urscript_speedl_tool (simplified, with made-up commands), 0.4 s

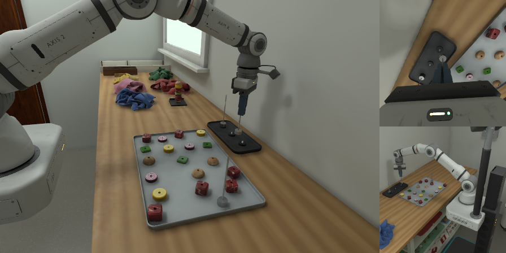R 195 272 733, 0 100 0, -52 0 -85, 3. Base. Camera 412, 2 42 91, 100 -4 0

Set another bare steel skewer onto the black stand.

speedl(in_tool([-0.090, -0.128, 0.039, -0.01, 0.00, -0.04]), a=5)
rq_move(255)
set_base([0.000, 0.000, 0.000])
